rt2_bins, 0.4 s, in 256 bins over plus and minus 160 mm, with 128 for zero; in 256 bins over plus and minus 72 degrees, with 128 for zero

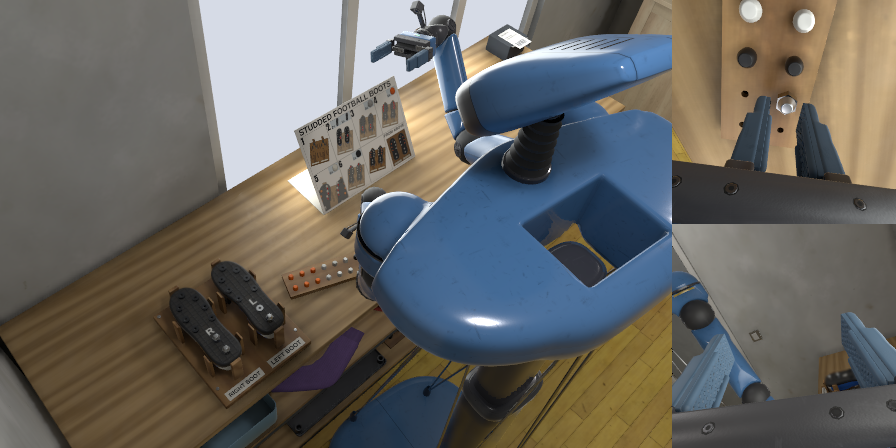R 565 -167 1445, -26 96 13, 93 29 -24, 94. L 465 -77 853, 0 1 -100, 97 -23 0, 25. Base. Camera -356 684 2388, 49 -38 -79, -57 -82 4

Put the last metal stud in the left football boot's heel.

0 128 128 128 128 128 128 0 128 128 125 128 128 129 187 128 128 128
